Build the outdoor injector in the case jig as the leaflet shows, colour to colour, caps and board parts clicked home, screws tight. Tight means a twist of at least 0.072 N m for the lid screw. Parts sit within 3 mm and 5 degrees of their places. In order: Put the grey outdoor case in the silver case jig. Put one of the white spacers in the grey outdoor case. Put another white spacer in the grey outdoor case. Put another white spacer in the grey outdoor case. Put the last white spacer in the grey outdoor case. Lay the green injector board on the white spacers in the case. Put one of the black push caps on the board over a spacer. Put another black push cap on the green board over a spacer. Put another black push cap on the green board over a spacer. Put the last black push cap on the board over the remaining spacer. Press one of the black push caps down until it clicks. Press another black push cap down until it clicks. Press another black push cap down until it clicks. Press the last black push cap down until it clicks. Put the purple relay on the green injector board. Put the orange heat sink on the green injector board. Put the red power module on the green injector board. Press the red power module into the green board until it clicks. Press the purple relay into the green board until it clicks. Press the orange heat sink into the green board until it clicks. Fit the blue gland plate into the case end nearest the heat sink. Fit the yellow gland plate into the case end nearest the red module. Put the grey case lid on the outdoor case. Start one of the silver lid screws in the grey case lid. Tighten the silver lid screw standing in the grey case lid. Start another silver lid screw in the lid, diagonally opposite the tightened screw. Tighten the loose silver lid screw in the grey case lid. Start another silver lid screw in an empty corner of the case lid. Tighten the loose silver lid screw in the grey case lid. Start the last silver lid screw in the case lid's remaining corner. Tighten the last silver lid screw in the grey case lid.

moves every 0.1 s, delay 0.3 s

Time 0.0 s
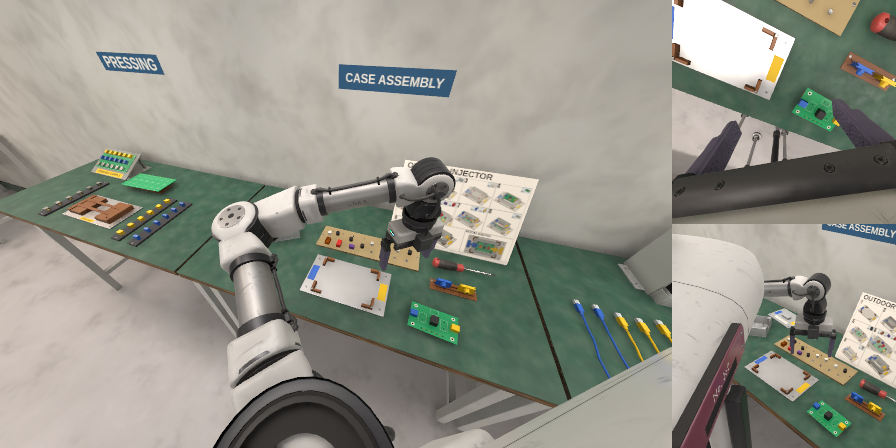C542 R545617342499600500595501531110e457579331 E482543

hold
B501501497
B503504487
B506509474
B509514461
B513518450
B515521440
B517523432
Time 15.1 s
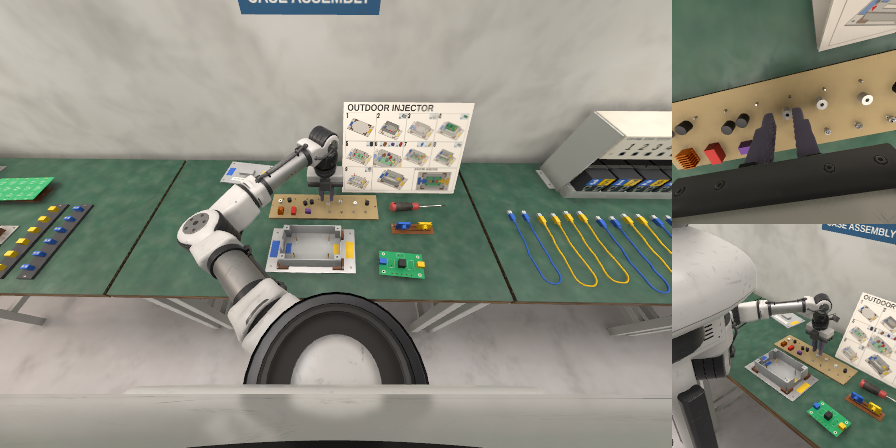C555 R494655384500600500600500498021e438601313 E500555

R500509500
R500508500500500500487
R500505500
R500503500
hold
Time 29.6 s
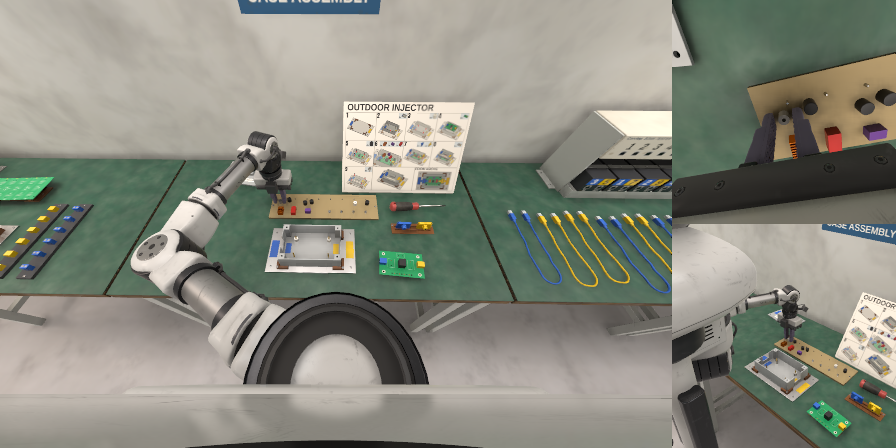C555 R452659385500600499600500498012e426598299 E500555

R500501500500500500496
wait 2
R500491500e498491500
R501482498
R504479488
R509484474
R512484462
R515482455e484496468
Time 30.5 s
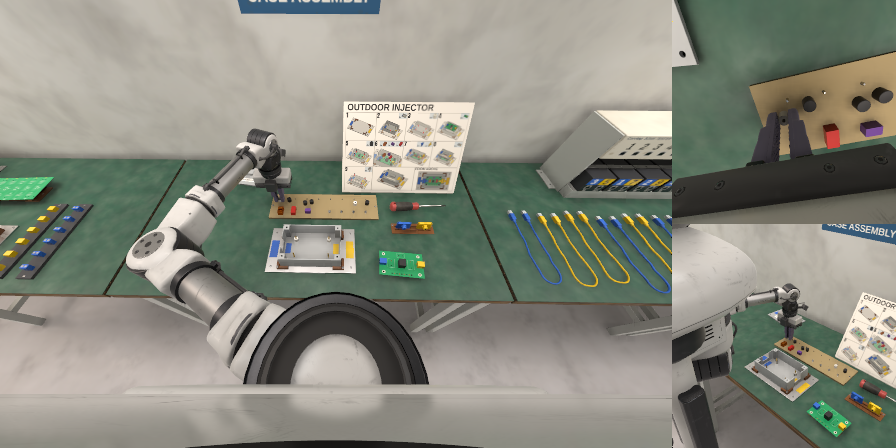C555 R452655385499600499600501498011e424595298 E500555

R516482451e485495467
R517486450e487497467
R517492449e489500467
R517498448
R518500447
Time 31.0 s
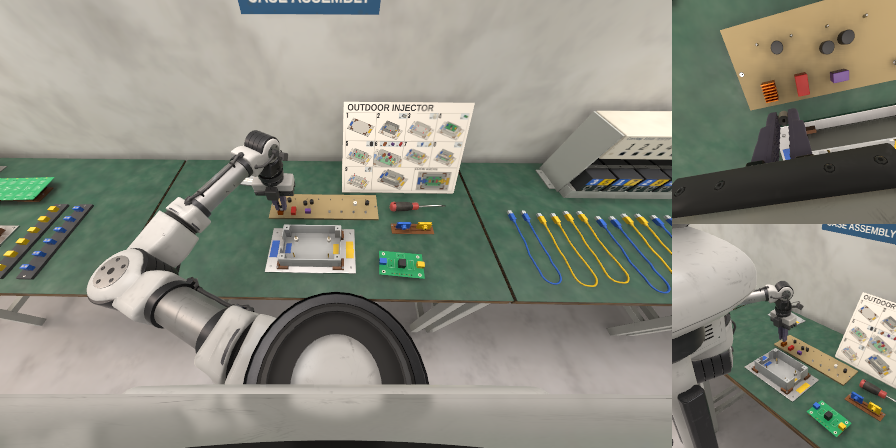C555 R459646364499600500600501498011e417594282 E500555

R518501449
R515502456
R511504466e498503478
R506503481e499500488
R503502493
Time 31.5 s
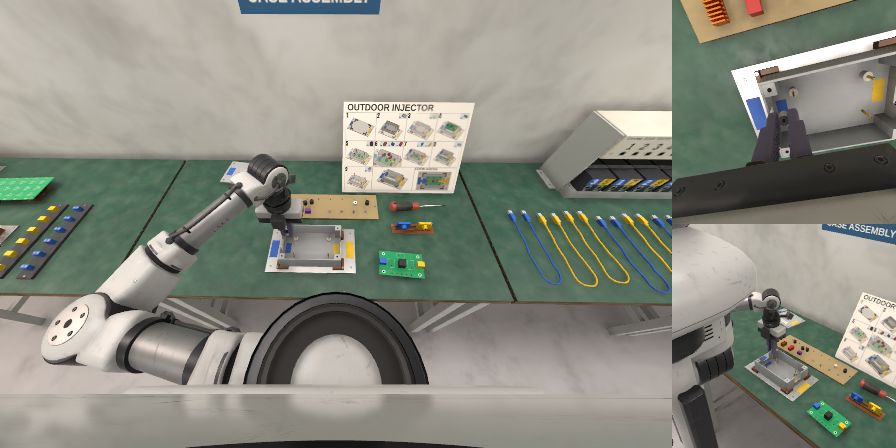C555 R468645338500600500600500498011e413597265 E500555

R501501499
hold
R500501500
R500510500500501500500
R500518501
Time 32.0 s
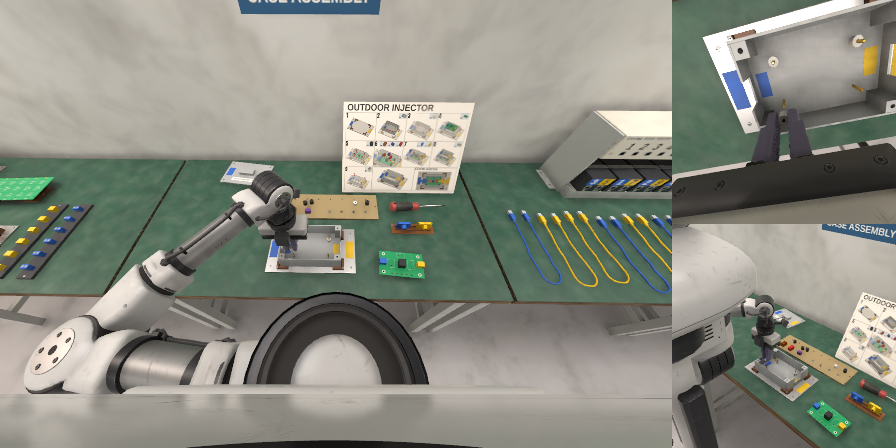C555 R470646331500600499600500498011e413597262 E500555

R499518501
R499513500
R500509500
R500508500
R500505500
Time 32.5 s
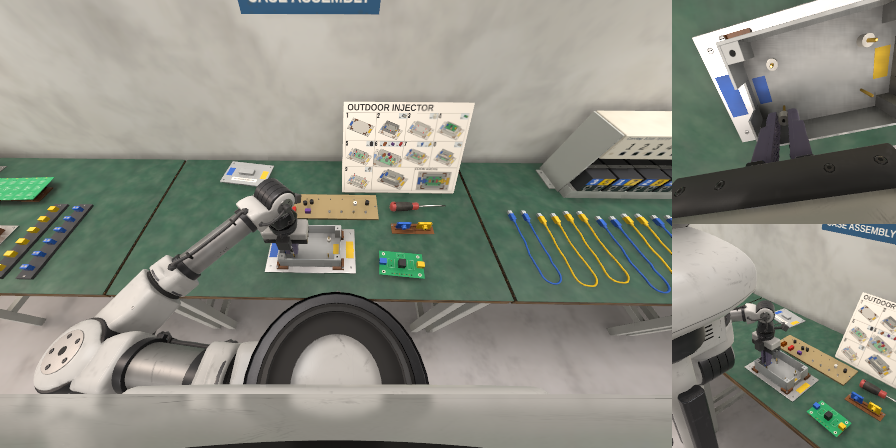C555 R470653331500600499600500497011e413600261 E500555

hold
hold
R500507500
R500513500
R500511500
R500505500500500500510
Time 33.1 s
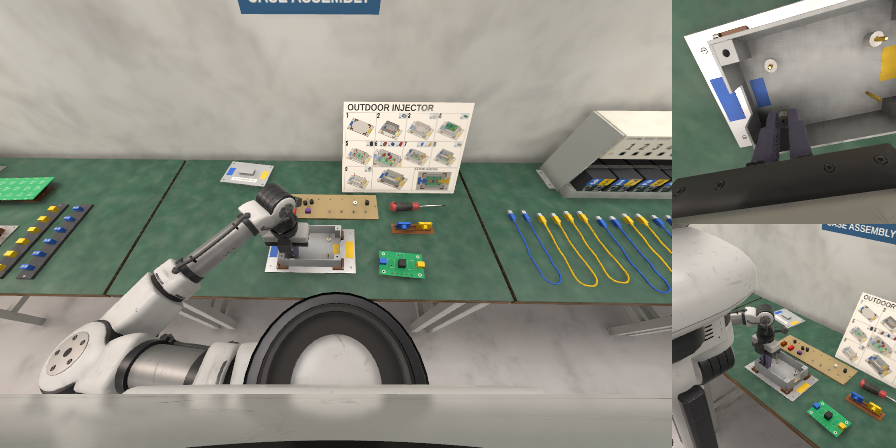C555 R470655331500600499600500497011e414602260 E500555

R500502500500500500506
hold
hold
hold
hold
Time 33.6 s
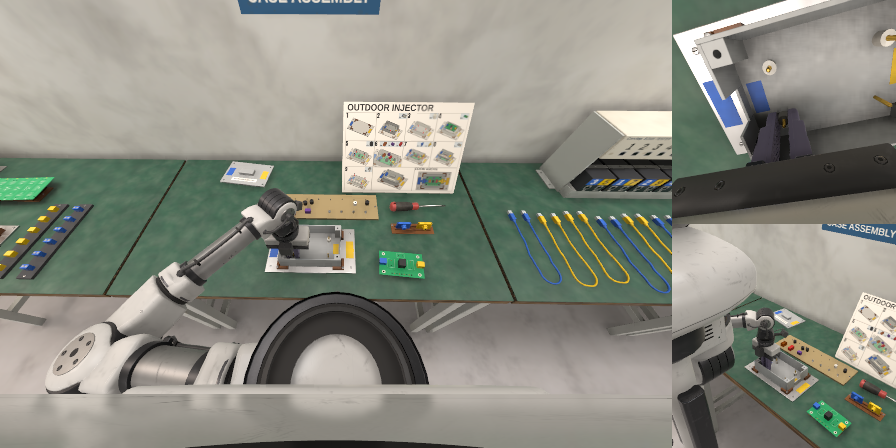C555 R470659331500600499600500497021e414603260 E500555

hold
hold
R500476500e497487503
R502456502e495478508
R510462510
R520483521500500500503
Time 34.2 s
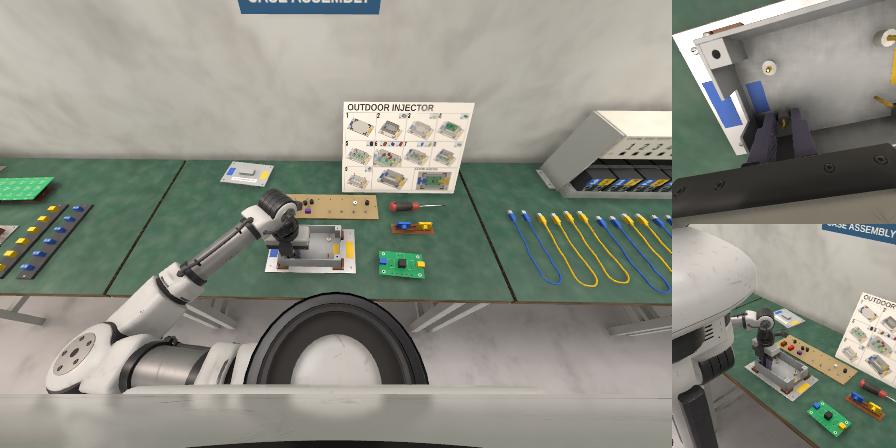C555 R470656331500600499600500497017e414602260 E500555

R530495532
R536498538
R539499541
R539501542e523497557
R540502542e526496554
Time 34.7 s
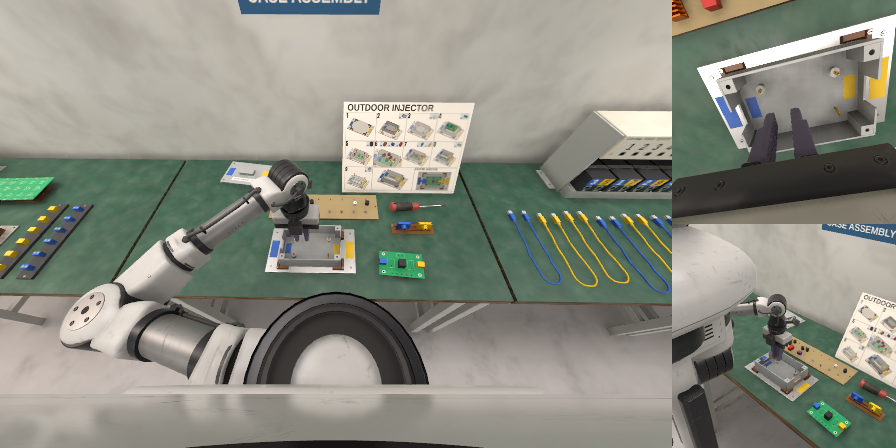C555 R483645345500600499600500497020e417597280 E500555

R539503542
R539508541
R538514540
R537517540
R536517539e536503534
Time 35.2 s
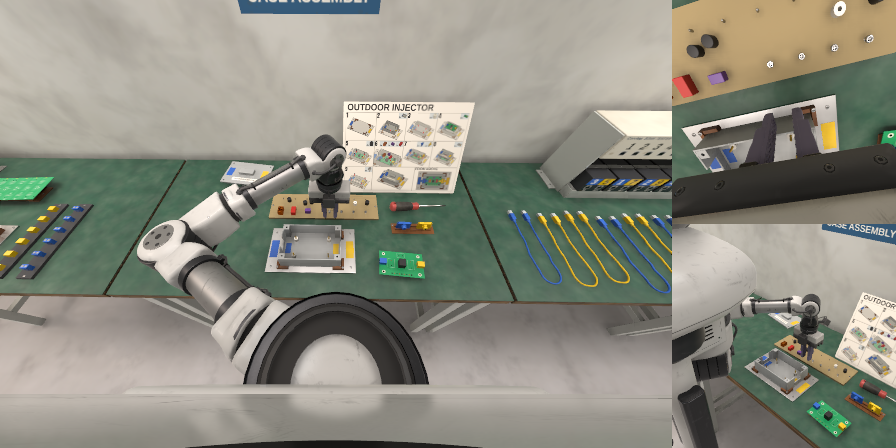C555 R503648366499600499600501497020e432596308 E500555

R531516533e533503528
R523513525e526503520
R513508514e514502510
R504503506501499499500
hold
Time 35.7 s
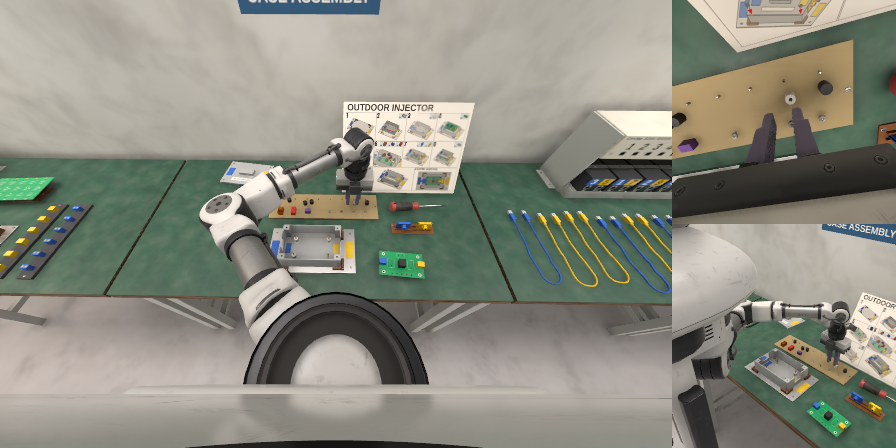C555 R518655381499600499600501497020e449599324 E500555

hold
R499504500
R498508500
R498509500
R499507500499500500488
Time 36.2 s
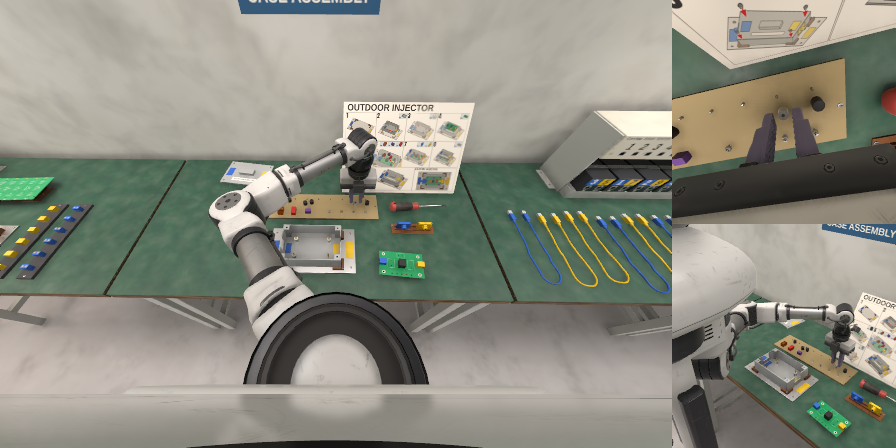C555 R519656383500600500600500498020e450599324 E500555

R501505500
R501503500
hold
hold
hold
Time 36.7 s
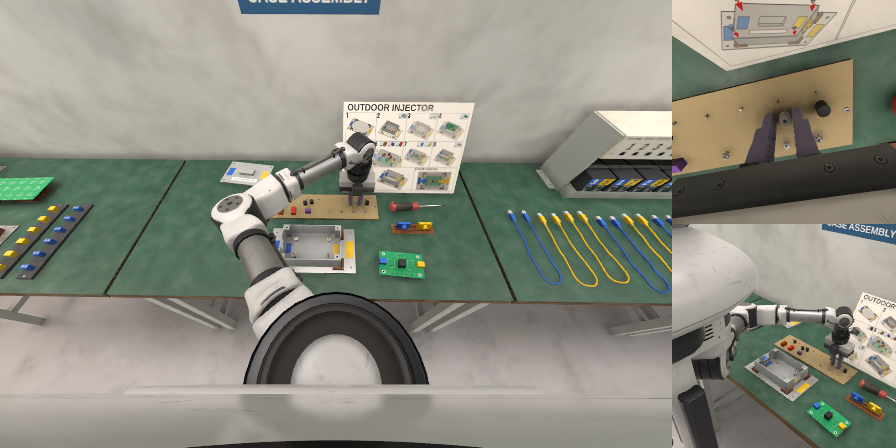C555 R519660383500600499600500498020e451601324 E500555

hold
R500500500501500500496
hold
hold
hold
R500491500
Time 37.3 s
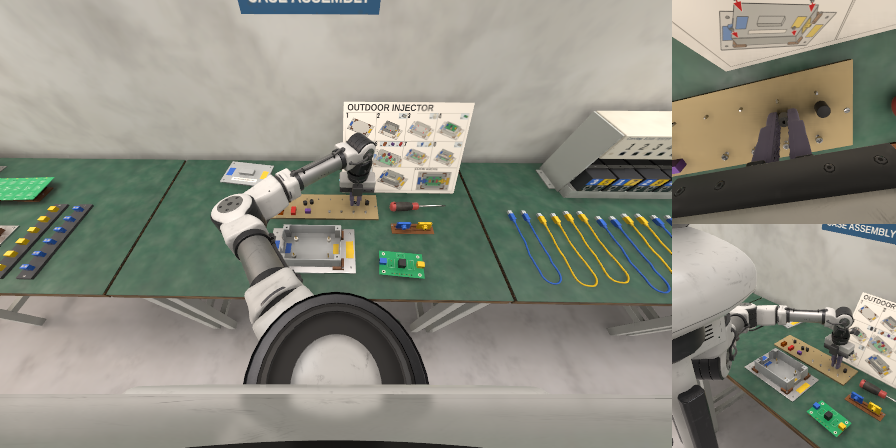C555 R519660383500600500600500498011e450601324 E500555

R499482498
R495479488
R489483475e482492488
R484483464e473491480
R481481457
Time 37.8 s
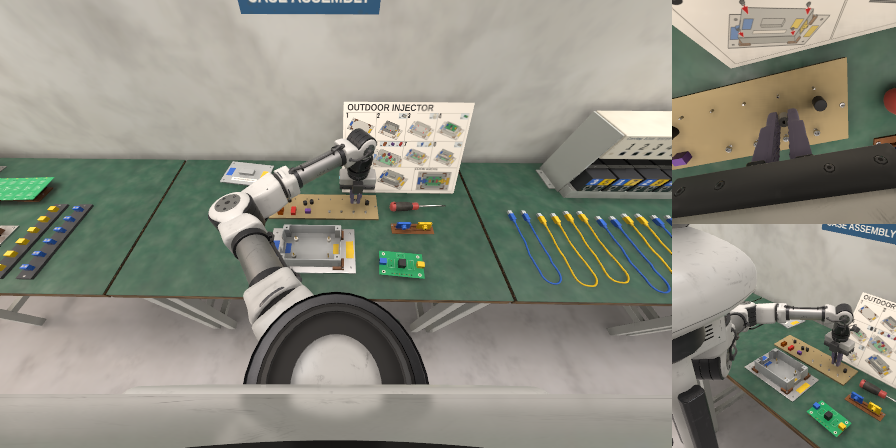C555 R518653379500600500600500498011e449599323 E500555

R480483453
R479486451
R478493450
R478498449499500501500e473501463
R478501449e474501460
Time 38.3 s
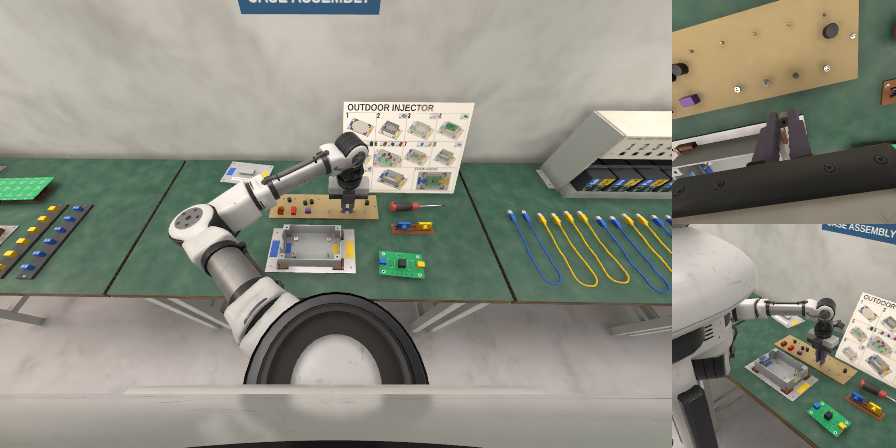C555 R508645357500600501600500498011e434597310 E500555

R479501451e474491459
R482503458e478484463
R486504467e484487470
R492504481e492495482
hold
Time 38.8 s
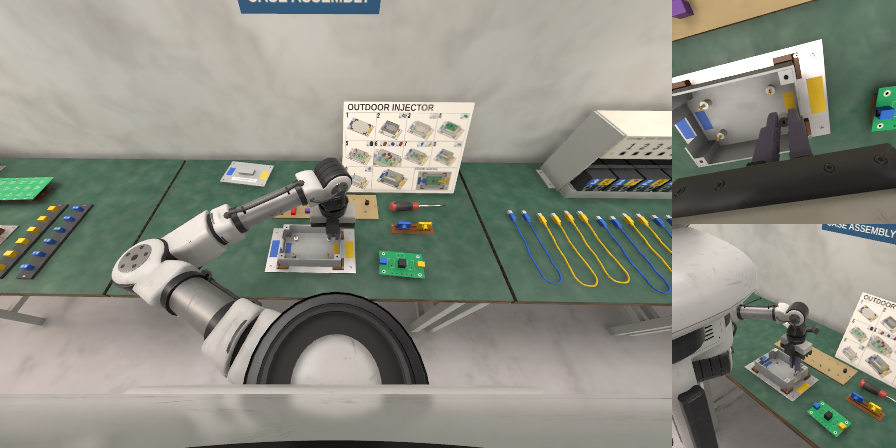C555 R498645335499600500600501498011e420594290 E500555

hold
hold
R500509500
R499518500500501499500
R499518501
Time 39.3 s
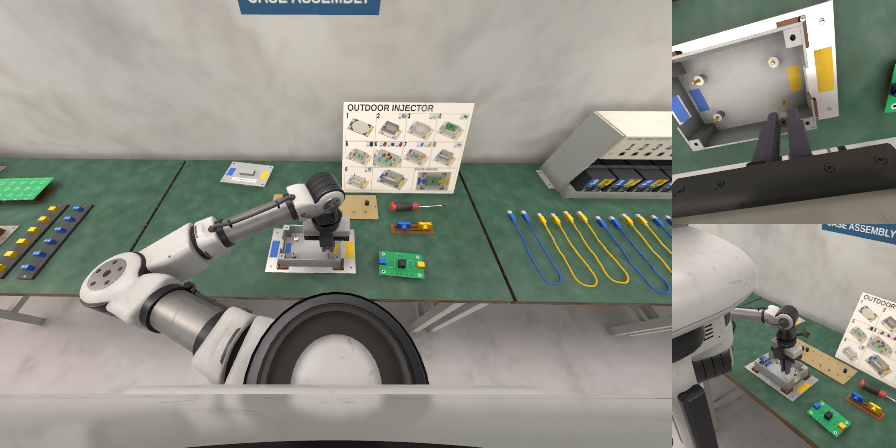C555 R496647330499600500600501498011e418594285 E500555

R500513501500500500500
R500509500
R500508500
R500505500
hold
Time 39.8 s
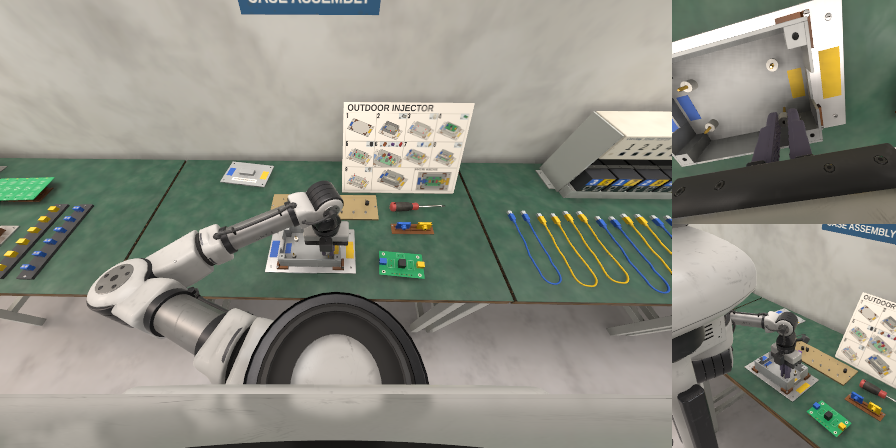C555 R496654330500600499600500497011e418597284 E500555

hold
R500506500
R500512500
R500511500
R500506500500500500510
R500502500500500500507
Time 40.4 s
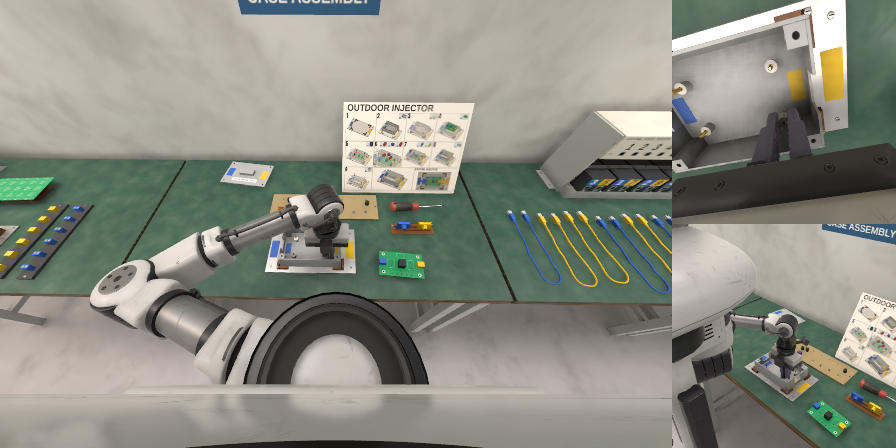C555 R496657330500600499600500497011e419599284 E500555

hold
hold
hold
hold
hold
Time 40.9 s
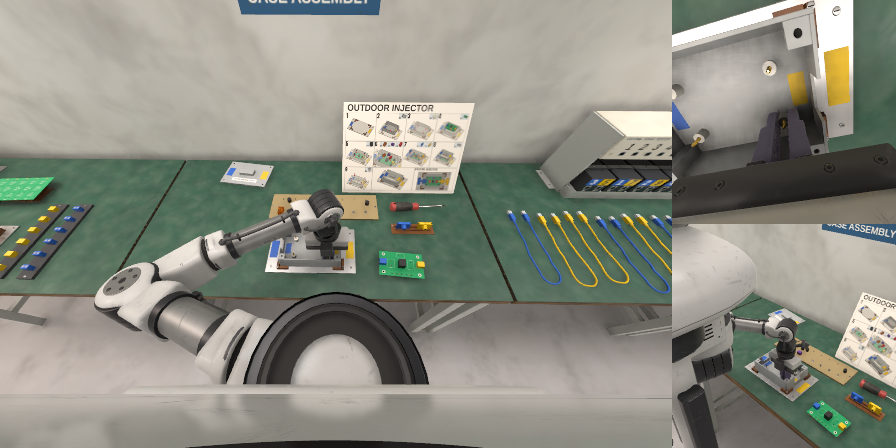C555 R496659330500600499600500497018e419600283 E500555

hold
R500477500
R502457500e498478508
R512462498500501500500
R526482496500502500513
R539494495
R547497494500502500500
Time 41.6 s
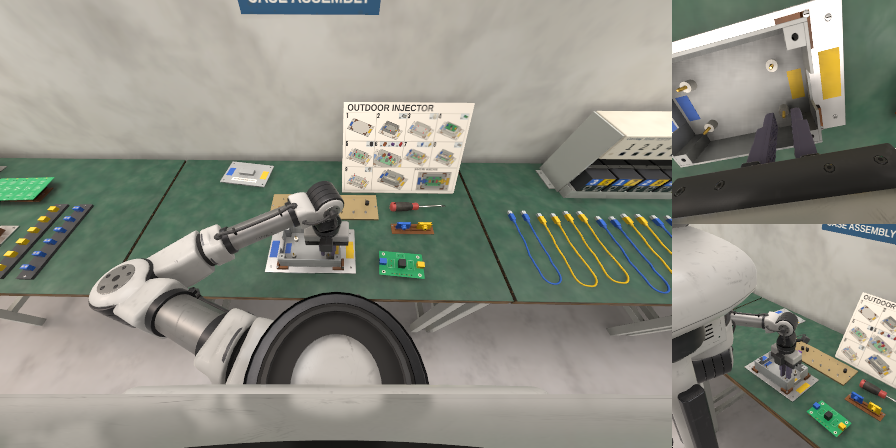C555 R496648330500600500600500497018e419594287 E500555

R551499493500502499500
R551501493500502499500e535504547
R550504494500502500500e539503546
R550506494500503500500e542504543
R550509494e545506539
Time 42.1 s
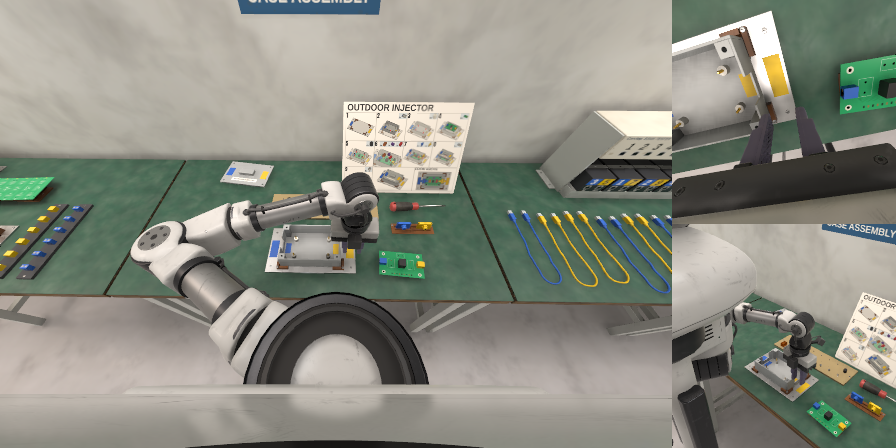C555 R521645327500600500600500494031e432596309 E500555

R548511494500502499500
R541511495500502499500
R532510496
R518506498
hold
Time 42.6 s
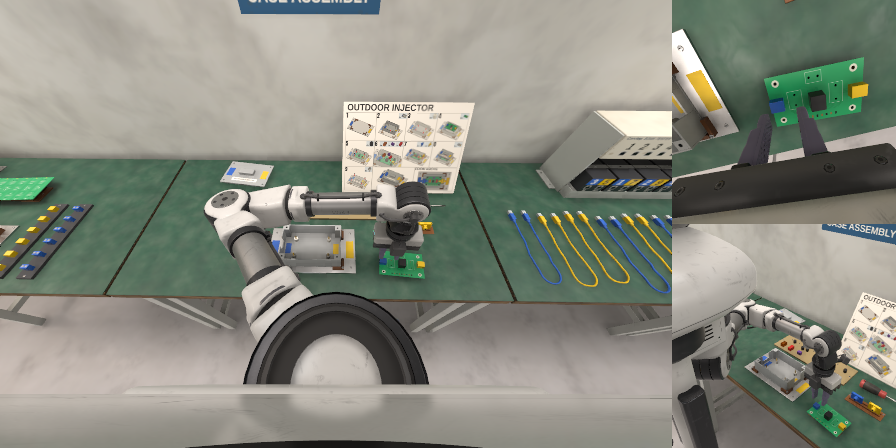C555 R545650324500600500599500490031e455599328 E500555

hold
hold
R500500500
R500501500
R501507500500501500500
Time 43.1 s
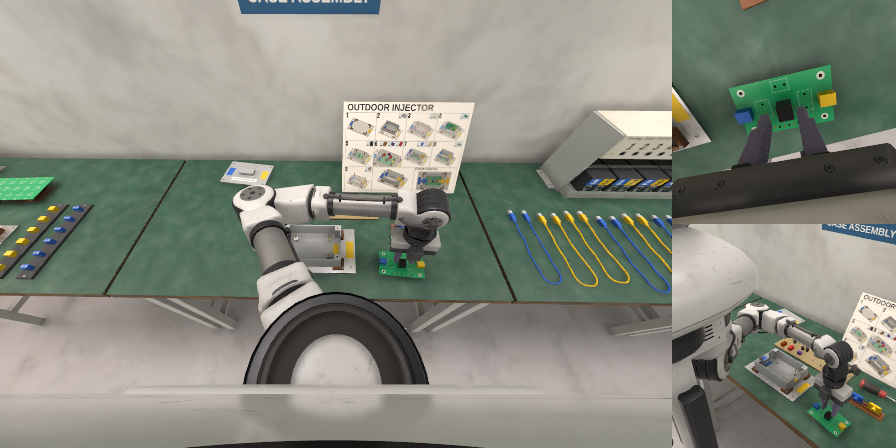C555 R550651323500600500599500489031e459600330 E500555

R501513500
R501515500
R500513500500500500481
R500509500
hold
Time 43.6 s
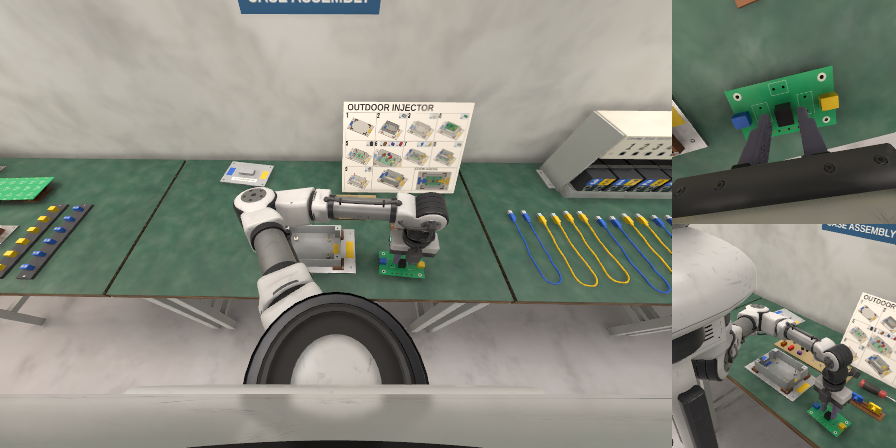C555 R550656323500600500599500489031e460602329 E500555

R500501500
hold
hold
hold
R500500500500500500490
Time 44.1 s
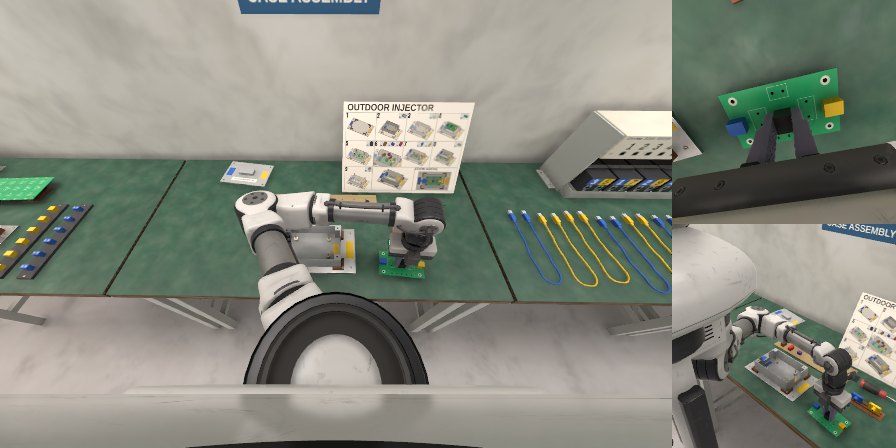C555 R550658323500600500599500489019e460603329 E500555

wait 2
R500488500
R498477500e500488503
R487477502e488485497
R474484505500499500500
R461486508500498500500
R453485510500498501500
R449487511500498501500
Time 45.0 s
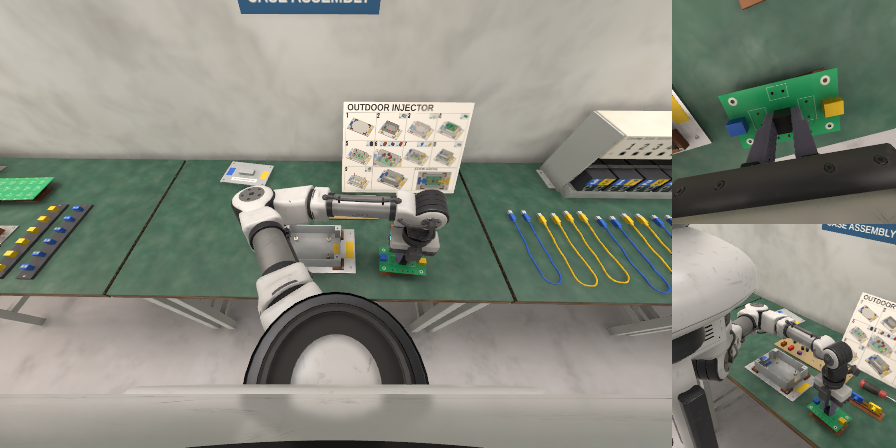C555 R545650324500600500599500489019e454599327 E500555

R448489510500498501500e455489460
R447492510500498500500e459489456
R447495510500498500500
R447498511500498501500
R447499511500498501500
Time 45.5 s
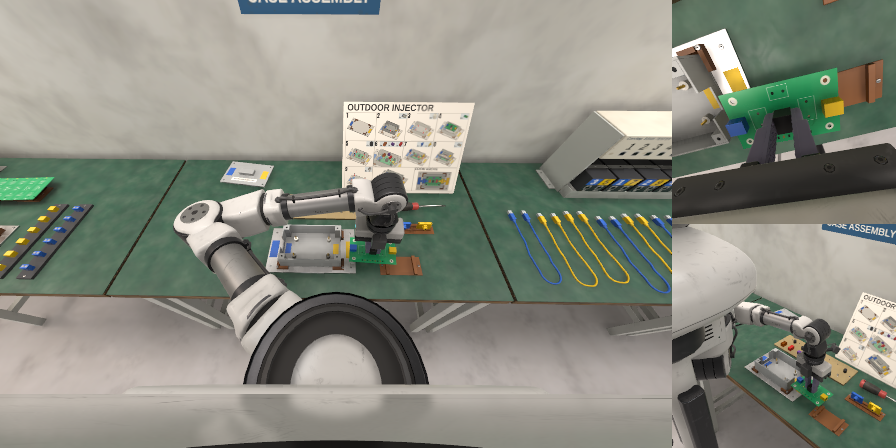C555 R522644329500600500600500492019e432594308 E500555

R447501511500498501500
R449503510500498500500e482495458
R456504509499498500500
R466504507
R481503504
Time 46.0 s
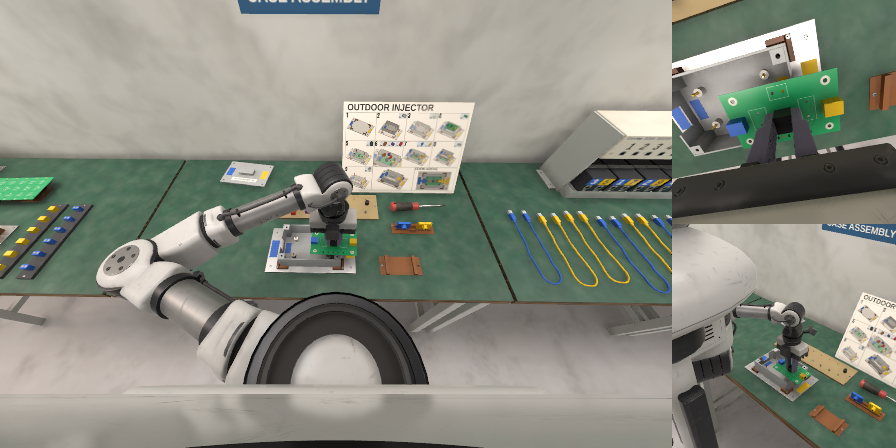C555 R495643335500600500600500496019e418593285 E500555

hold
hold
hold
hold
R500505500
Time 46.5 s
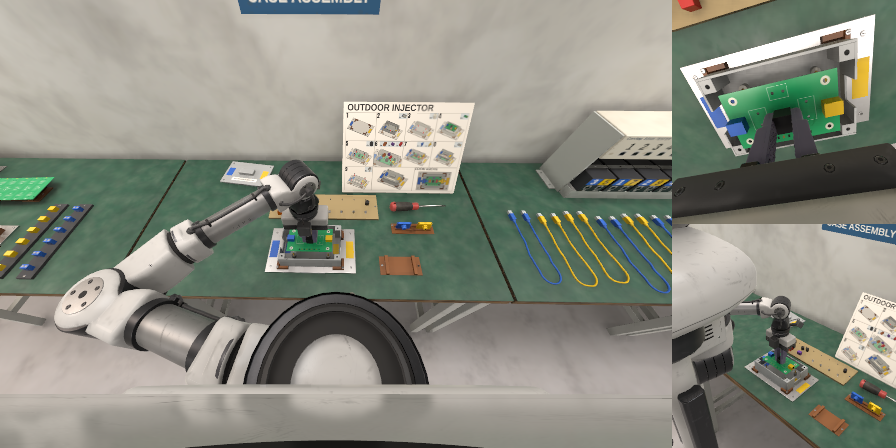C555 R483645337500600499600500497019e415593278 E500555

R500510500501500500500
R500515500
R500515500
R500513501
R500510500
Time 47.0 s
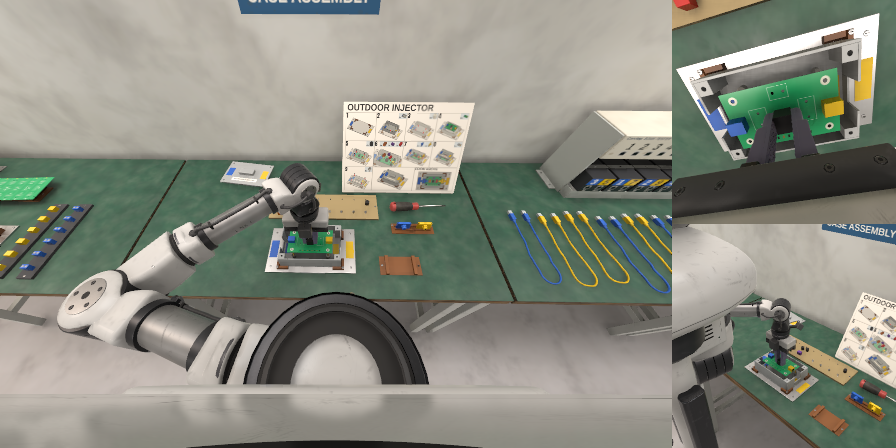C555 R483649337500600500600500497019e415594277 E500555

R500509500
R500508500
R500507500
R500506500
hold
